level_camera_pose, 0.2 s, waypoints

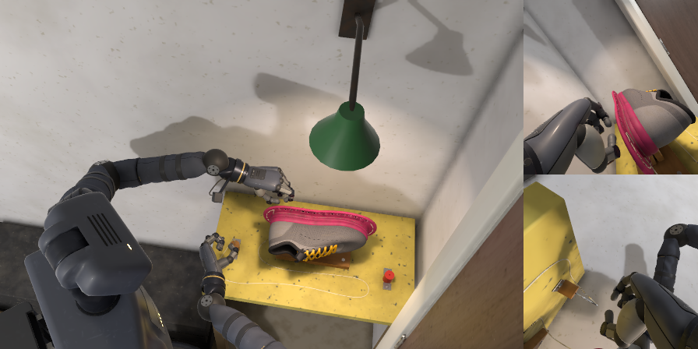R -77 1382 691, 61 16 78, -79 0 62, 9, tips 18 30 106, 18 64 107, 6 43 74, -10 40 66, -22 39 60. L 76 1283 757, 53 83 -15, -82 55 14, 5, tips 18 -33 107, 18 -62 108, 6 -43 74, -10 -40 66, -22 -39 59. Base. Camera 1487, 1 83 55, 100 -1 0
R481845423561516578421500562009t500500500i500500500m500500500r500500500l500500500 L519821439553583485418555514005t500500500i500500500m500500500r500500500l500500500 B500500500

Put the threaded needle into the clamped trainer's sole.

R483851427561516578421500562009t501500500l501500500 Lm501500500
